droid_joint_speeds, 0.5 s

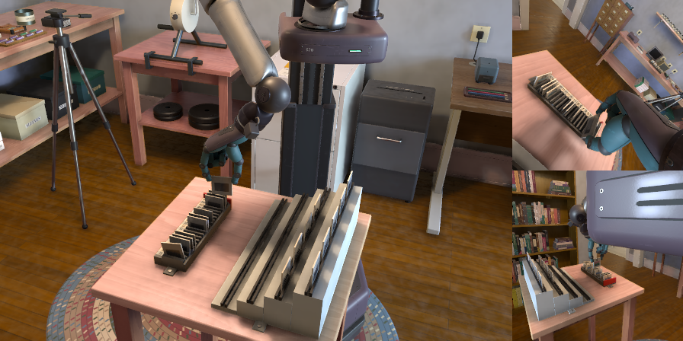R joints 60 79 52 103 69 -80 -33, 446 -243 131, 0 1 -100, -14 -99 -1, 29, tips 15 16 124, 15 76 125, 6 44 66, -10 41 59, -22 41 53. Torso joints 877. Base. Camera 1408 -150 720, -86 -1 -51, -2 100 2

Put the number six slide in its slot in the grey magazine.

[-0.04, 0.20, -0.09, -0.29, 0.01, 0.04, 0.07, 0.86, 0.000, 0.000, 0.000, 0.000, 0.000, 0.000, 0.000, 0.000, 0.000, 0.000, 0.000, 0.000, 0.000, 0.000, 0.000, 0.002, 0.000, 0.000, 0.000]
